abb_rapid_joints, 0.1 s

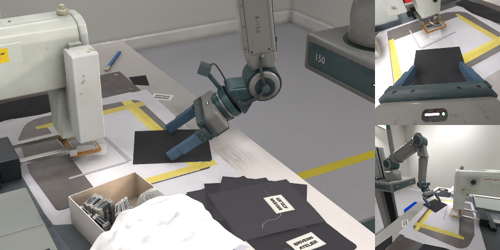R joints -2 58 1 131 -155 63 3, 551 -58 18, 75 -33 -58, -41 -91 0, 110. Torso joints 559. Camera 1023 959 615, -40 -80 -45, -89 45 -2
MoveAbsJ [-1.8,58.0,1.1,130.8,-155.3,63.0,3.3], vmax, fine, tool0;
g_MoveTo 110.0;
Set_torso [558.7];

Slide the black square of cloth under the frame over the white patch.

MoveAbsJ [-1.6,58.4,1.1,130.4,-155.6,62.5,3.4], vmax, fine, tool0;
